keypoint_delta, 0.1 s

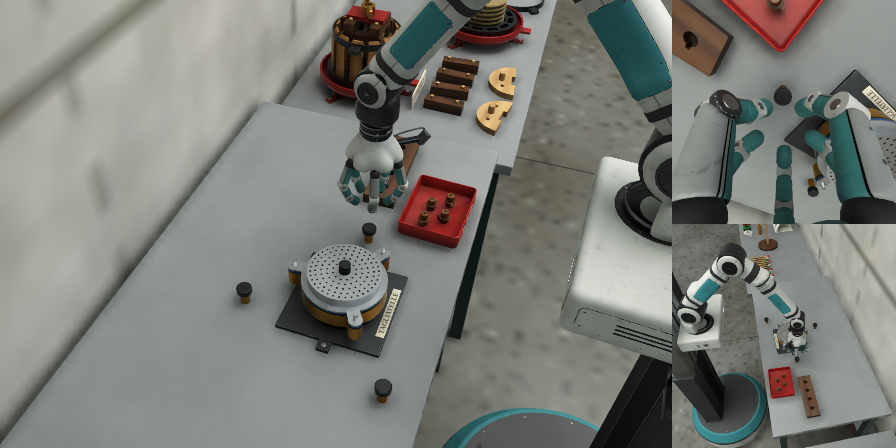R 83 882 999, 0 100 -1, -58 -1 -81, 48, tips 0 -32 147, 30 -10 146, 19 26 146, -18 26 146, -30 -9 146. Base. Camera 1010, 1 69 72, 100 -2 0

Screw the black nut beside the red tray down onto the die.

R499530501501499508503500496t500500500i500500500m500500500r500500500l500500500 B500500500
